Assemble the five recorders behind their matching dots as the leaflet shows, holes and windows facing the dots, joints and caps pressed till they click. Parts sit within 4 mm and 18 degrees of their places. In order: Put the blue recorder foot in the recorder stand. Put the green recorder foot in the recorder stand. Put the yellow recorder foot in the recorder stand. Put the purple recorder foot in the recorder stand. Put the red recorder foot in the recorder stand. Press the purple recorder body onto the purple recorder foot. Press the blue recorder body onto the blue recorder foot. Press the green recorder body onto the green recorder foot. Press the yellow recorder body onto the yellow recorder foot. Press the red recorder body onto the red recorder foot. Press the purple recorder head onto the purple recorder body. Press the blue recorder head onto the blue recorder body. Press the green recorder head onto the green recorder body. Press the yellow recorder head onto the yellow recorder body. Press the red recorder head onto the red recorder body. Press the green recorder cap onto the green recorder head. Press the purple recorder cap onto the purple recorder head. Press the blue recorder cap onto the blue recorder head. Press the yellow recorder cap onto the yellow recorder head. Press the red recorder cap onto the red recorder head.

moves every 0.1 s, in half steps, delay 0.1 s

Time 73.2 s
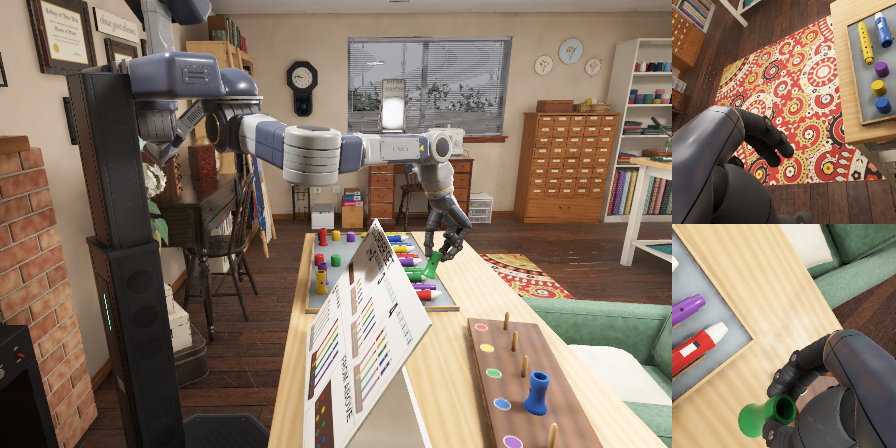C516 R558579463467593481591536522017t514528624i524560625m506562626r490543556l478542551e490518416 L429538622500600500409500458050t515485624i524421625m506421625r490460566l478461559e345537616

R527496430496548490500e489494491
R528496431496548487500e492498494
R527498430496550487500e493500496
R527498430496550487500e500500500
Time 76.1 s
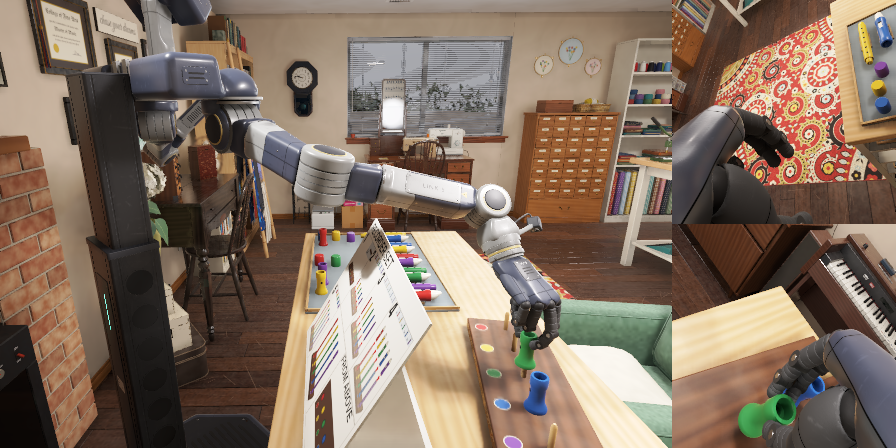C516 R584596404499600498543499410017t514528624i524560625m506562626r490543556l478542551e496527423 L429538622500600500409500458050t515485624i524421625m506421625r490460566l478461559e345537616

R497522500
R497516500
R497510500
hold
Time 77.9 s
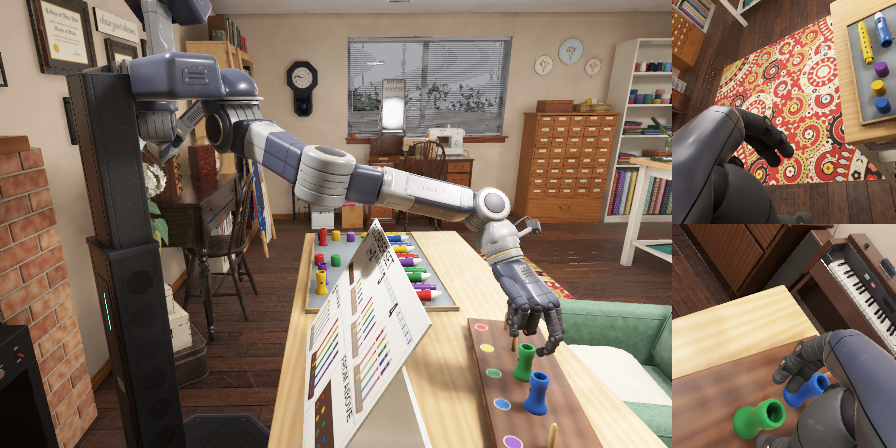C516 R585595405500600498543499410046t515516624i524578626m506578626r490541560l478540555e496527423 L429538622500600500409500458050t515485624i524421625m506421625r490460566l478461559e345537616

R515486608r500500502l501500504e532486530
R502496620r500500502
R486502624r500500502
R473504620499496501500r500500502l500500501
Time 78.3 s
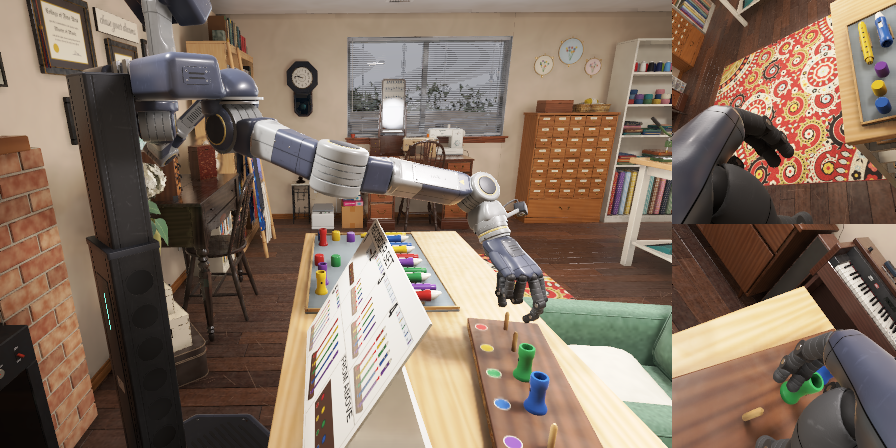C516 R588593430500600498543498410048t515515624i524578626m506578626r490541563l479539559e502525428 L430539622500600500409500458050t515485624i524421625m506421625r490460566l478461559e345537616

R465506603493482498500r500500502e508504511
R464506587489466497500r500500502e497500497
R467504570484456498500e497496494
R470504559480454500500e499492496
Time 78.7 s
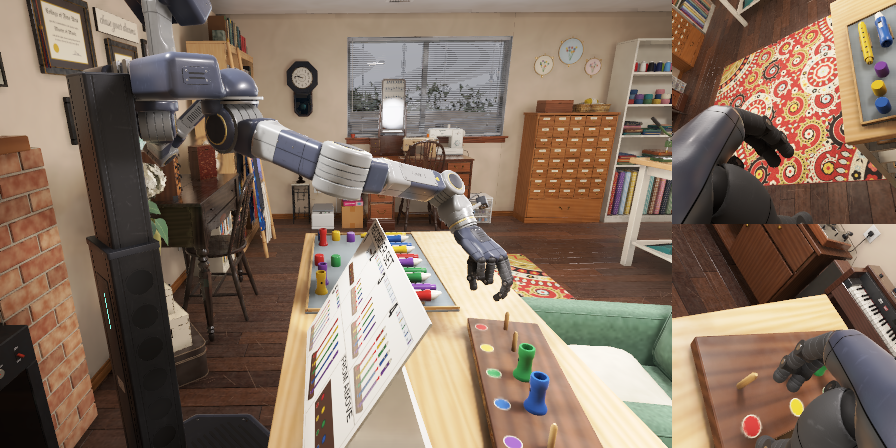C516 R581595451502600491559492419048t515515624i524578626m506578626r490541566l479539560e503526431 L429538622500600500409500458050t515485624i524421625m506421625r490460566l478461559e345537616

R471502550479454501500e501490499
R469504549476454504500e506488503
R468504550474456505500e510486507
R468502550474456505500e514486514
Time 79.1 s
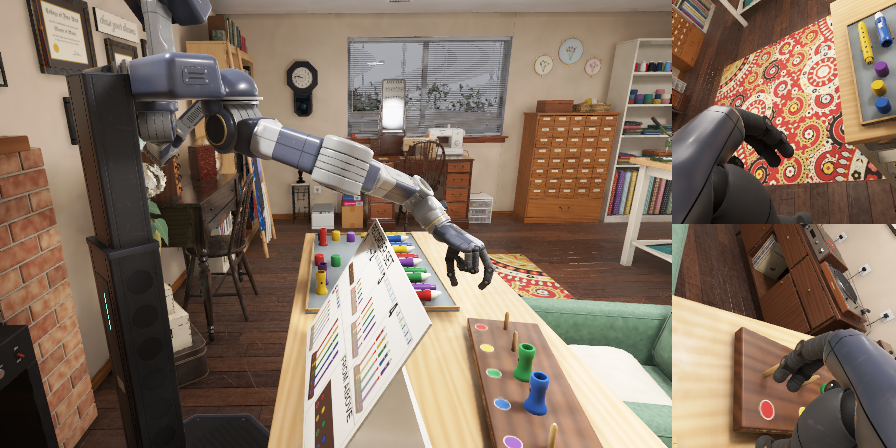C516 R575596462506597475583481447048t515515624i524578626m506578626r490541566l479539560e503524430 L429539622500600500409500458050t515485624i524421625m506421625r490460566l478461559e345537616

R465502547473458507500e515484516
R462504547472458508500e518486522
R461504546471460511500e521486527
R461502546470462512500e523484533
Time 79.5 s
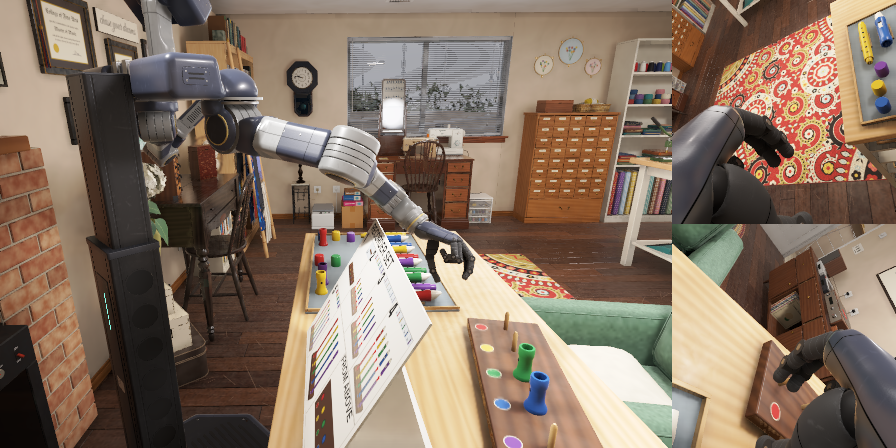C516 R568596473512590458596478482048t515515624i524578626m506578626r490541566l479539560e507521433 L429538622500600500409500458050t515485624i524421625m506421625r490460566l478461559e345537616

R459504544470460515500e522484532
R457504544471460516500e522480534
R455502543471462519500
R454502541473464521500
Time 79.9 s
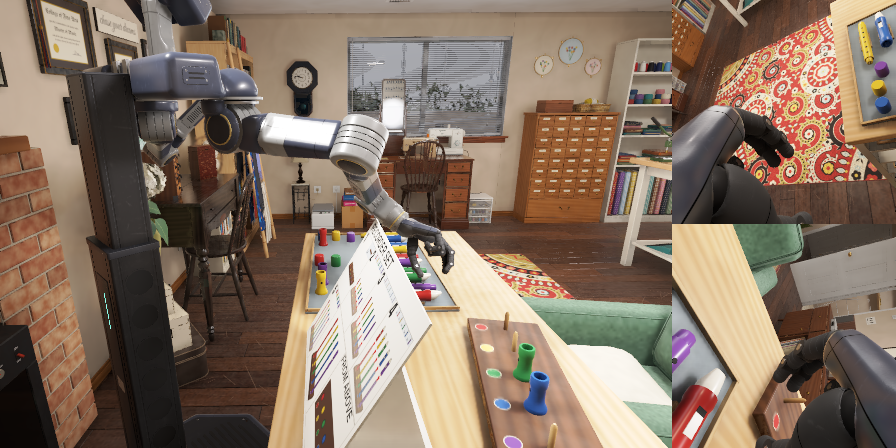C516 R559597482517580443598490515048t515515624i524578626m506578626r490541566l479539560e511517440 L429538622500600500409500458050t515485624i524421625m506421625r490460566l478461559e345537616

R451502539474464522500
R450502537475462524500
R451502536478462526500e513478531
R450500534480462528500e512476527
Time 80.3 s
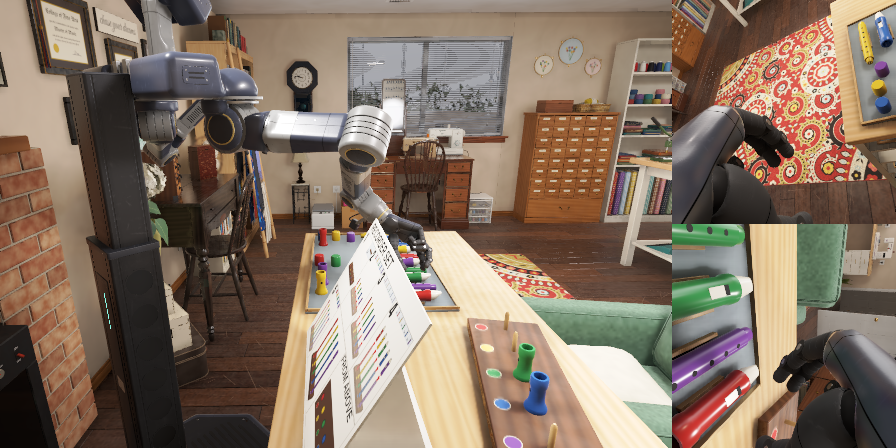C516 R549597491522571433590512543048t515515624i524578626m506578626r490541566l479539560e515513447 L429539622500600500409500458050t515485624i524421625m506421625r490460566l478461559e345537616

R447498531482462528500e508474523
R446498530487462529500
R444498526489462532500
R444496523492460532500
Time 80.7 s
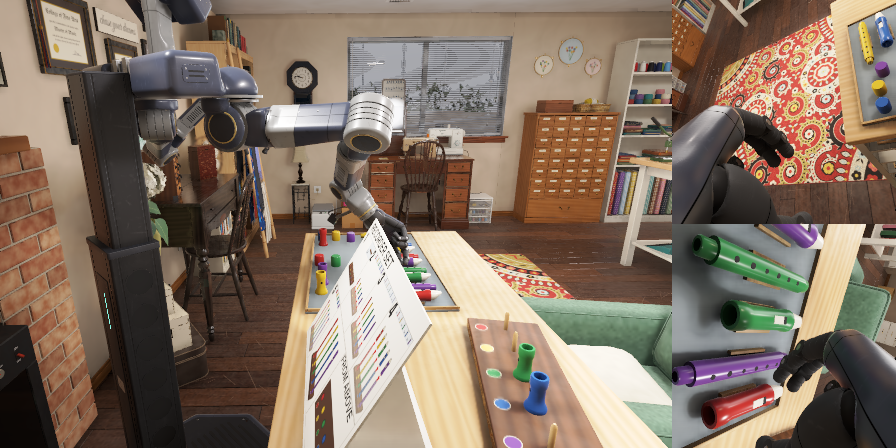C516 R538597498527568432568537564048t515515624i524578626m506578626r490541566l479539560e517507452 L429538622500600500409500458050t515485624i524421625m506421625r490460566l478461559e345536616

R444496520495460532500
R444496517499462534500e493470490
R445494514504462533500
R445492512506462533500
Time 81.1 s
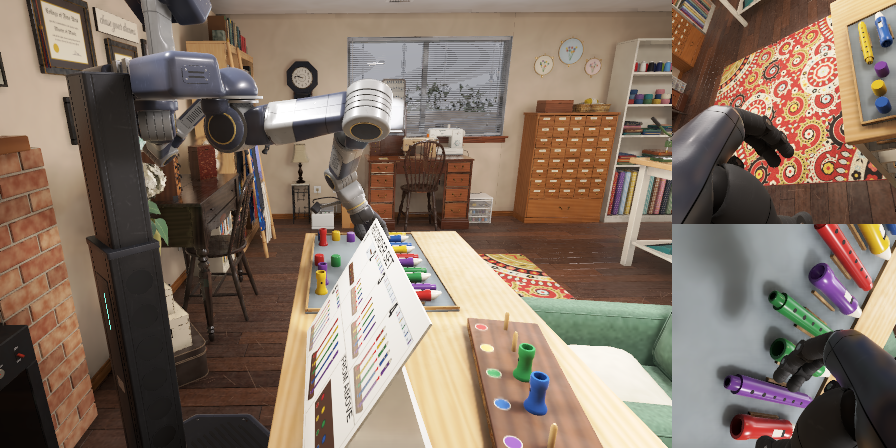C516 R526596503529573439535552578048t515515624i524578626m506578626r490541566l479539560e516502451 L429539622500600500409500458050t515485624i524421625m506421625r490460566l478461559e345537616

R445492506509462533500
R445494503512462533500
R445494500518464533500
R446492496519464532500
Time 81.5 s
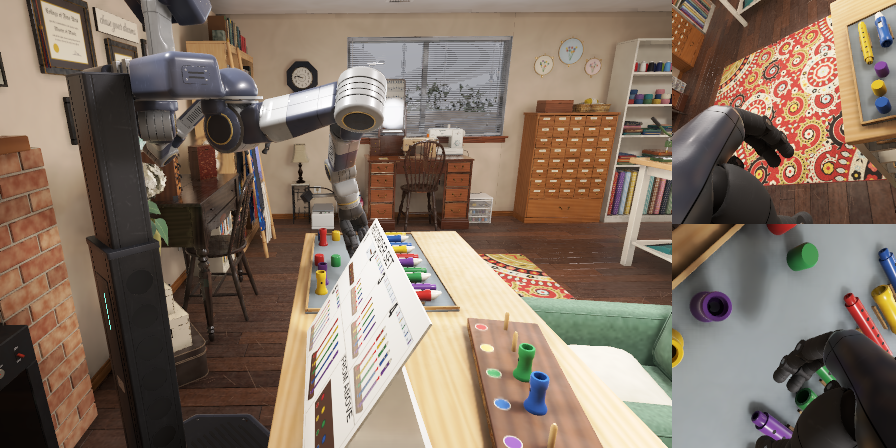C516 R513595506526585453497549587048t515515624i524578626m506578626r490541566l479539560e512496444 L429538622500600500409500458050t515485624i524421625m506421625r490460566l478461559e345537616

R448492492521464530500
R449492488525466529500
R451494483528468529500
R452496479529468527500
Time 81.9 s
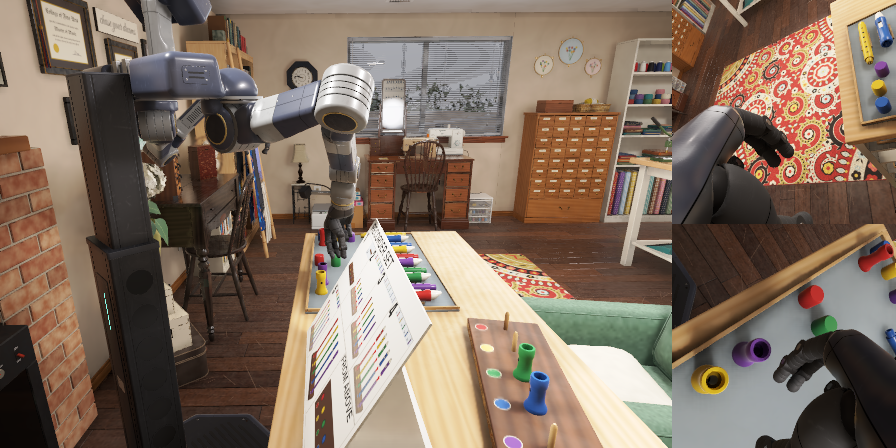C516 R502594505515596475465529589048t515515624i524578626m506578626r490541566l479539560e505496431 L429539622500600500409500458050t515485624i524421625m506421625r490460566l478461559e345537616

R458498476529472525500
R464502477525476520500
R471512478518484513500
R478518483510492507500
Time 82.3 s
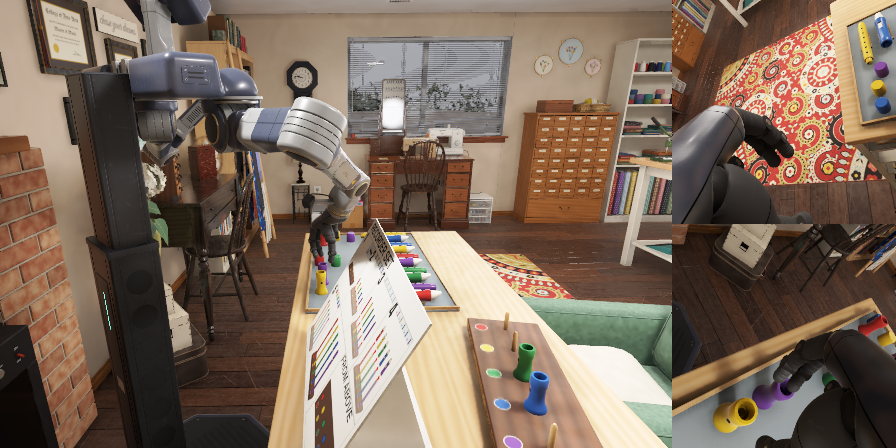C516 R492594501502600497445504583048t515515624i524578626m506578626r490541566l479539560e491509416 L429538622500600500409500458050t515485624i524421625m506421625r490460566l478461559e345537616

R487512490
R496504496
hold
hold
R499514496t500504500i500495500m500495500e504506504
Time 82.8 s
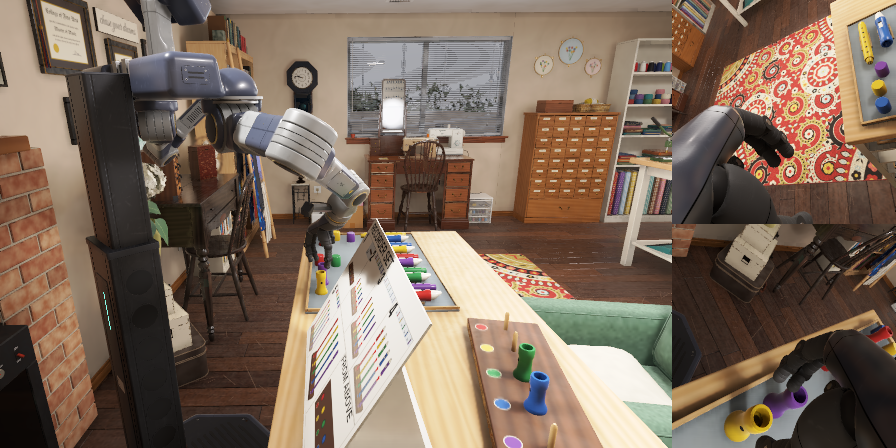C516 R490597500500600500443500582048t515515624i524578626m506578626r490541566l479539560e487513414 L429539622500600500409500458050t515485624i524421625m506421625r490460566l478461559e345537616

R499528496t500505500m500494500e506516506
R499534499t500505500i500494500m500494500e507522507
R499532499t500505500i500494500m500494500e506520506
R499524499501498499500t500504500i500494500m500494500e503514503
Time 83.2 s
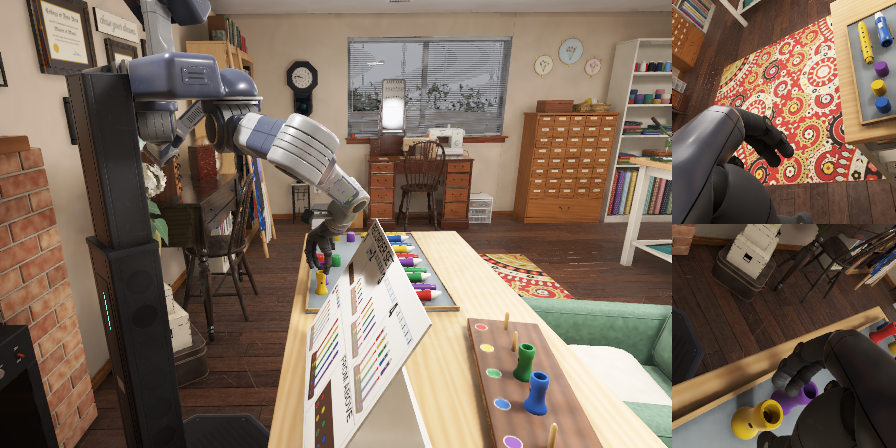C516 R490602499500600499443500582038t515519624i524573626m506573626r490541566l479539560e488516414 L429539622500600500409500458050t515485624i524421625m506421625r490460566l478461559e345537616

R499514499t500504500i500494500m500494500e503508503
R499506499t500504500i500494500m500494500
Rt500505500i500494500m500494500
R499502499t500505500i500494500m500494500
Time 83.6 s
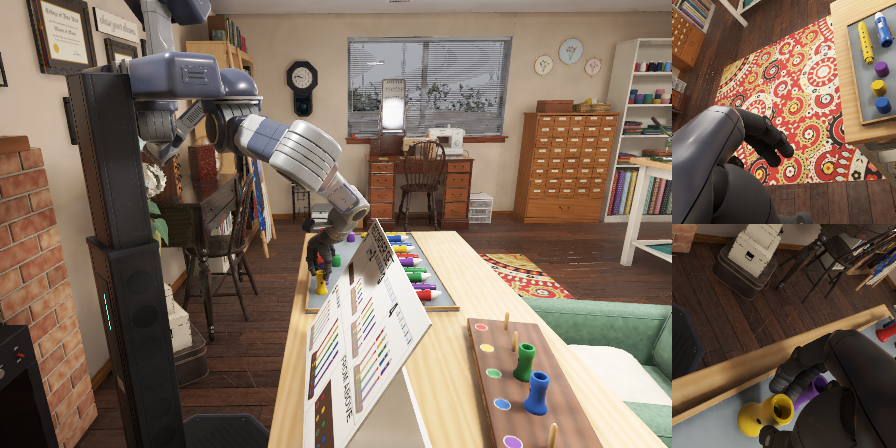C516 R490606499500600500442500582026t515524625i524565626m506565626r490541566l479539560e488518415 L429538622500600500409500458050t515485624i524421625m506421625r490460566l478461559e345537616

Rt500501500i500494500m500499500
hold
R499500499t500508498i499497499m500495498l500500499
R499498499t501515496i498495498m500492497r500500497l500500497
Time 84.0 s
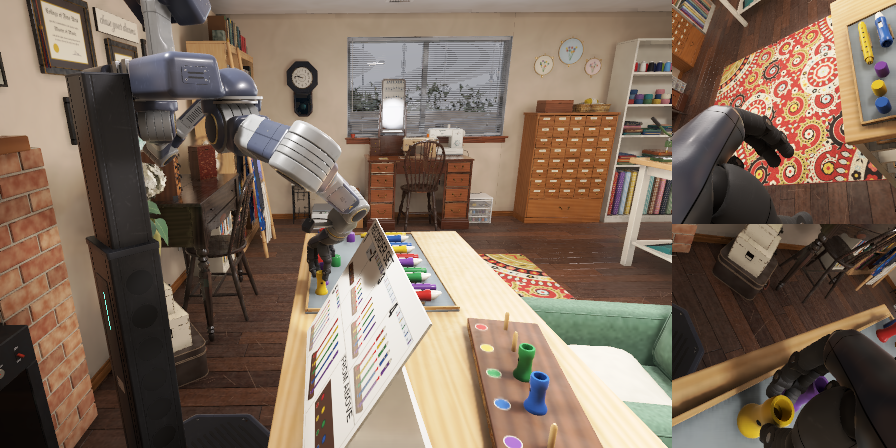C516 R490606499500600500442500582021t515525625i525560626m506563626r490541566l479539560e488518415 L429538622500600500409500458050t515485624i524421625m506421625r490460566l478461559e345537616

R499496499t501515496l501500497
R499490499i499494498r500500497
R497484500m499492497r500500497l501501498
R497470500l500500498
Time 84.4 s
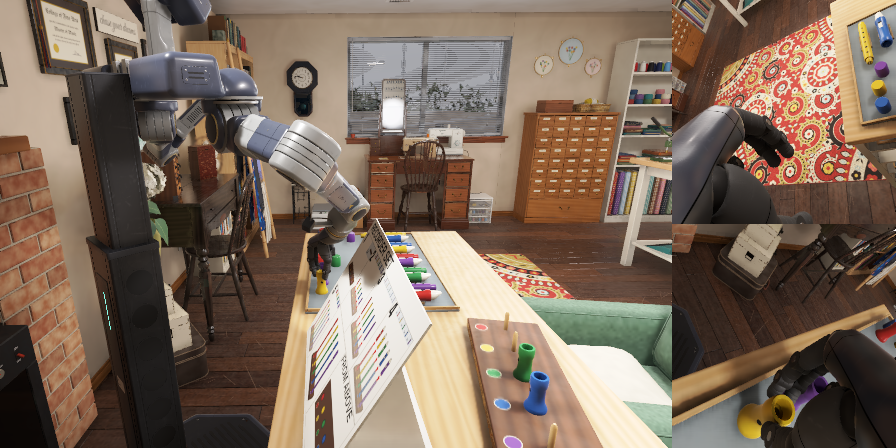C516 R490605499500600500442500582018t515527624i524560626m507562626r490540563l479539557e488518415 L429538622500600500409500458050t515485624i524421625m506421625r490460566l478461559e345537616

R499454499r500500497l500500498
R499442499r500500497l500500498e492466491
R499436499e493460493
R499446499t501515497r500501497l500501498e493464496
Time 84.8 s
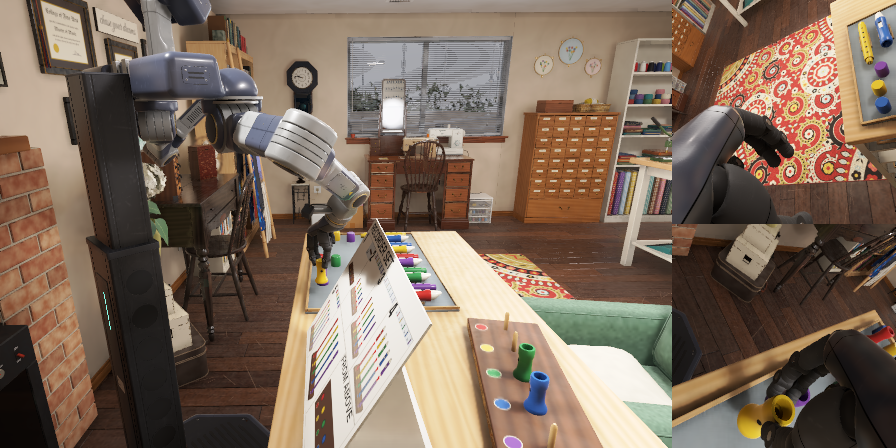C516 R490596499500600500442500582018t515527624i524560626m506561626r490540559l479540554e487513413 L429538622500600500409500458050t515485624i524421625m506421625r490460566l478461559e345537616

R499462499t501516496i498493497m500491496l500501498
R500480500
Rt501517495i499492497r499501499l500501499
hold
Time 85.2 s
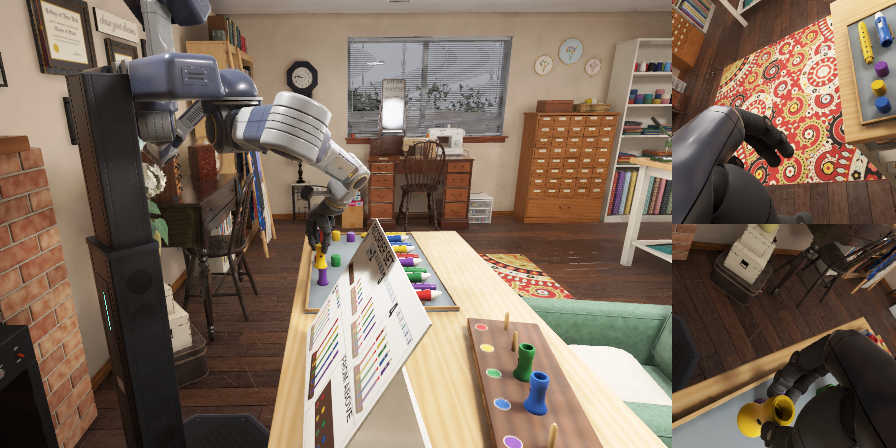C516 R490587499500600500442500582018t515527625i523560625m506561626r490541557l478541552e485507412 L429538622500600500409500458050t515485624i524421625m506421625r490460566l478461559e345537616

Rr500502499
R501500499
R520500498
R544498497500502500500
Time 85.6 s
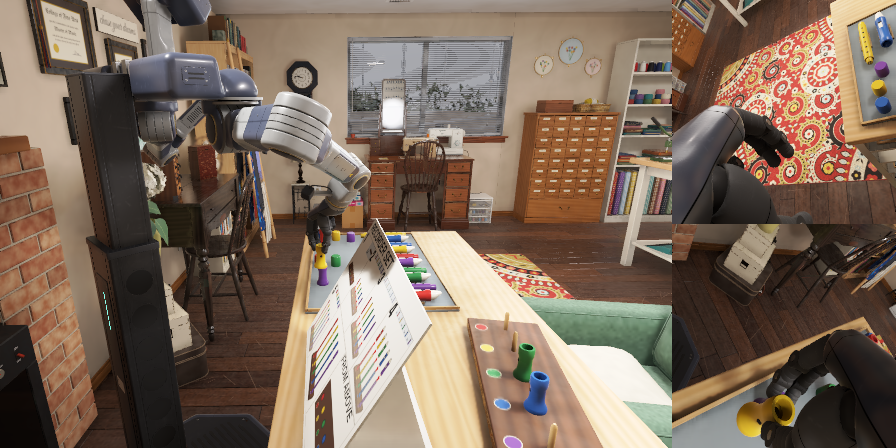C516 R491587499500600500442500582018t515528624i525559625m506561626r490543556l478542551e485507413 L429538622500600500409500458050t515485624i524421625m506421625r490460566l478461559e345537616

R571492490500504500500t501518495m500490496e515504510
R588484482499508501500i498492497e517498512
R594478474497522503500e508490506
R591472468494536506500e501486501
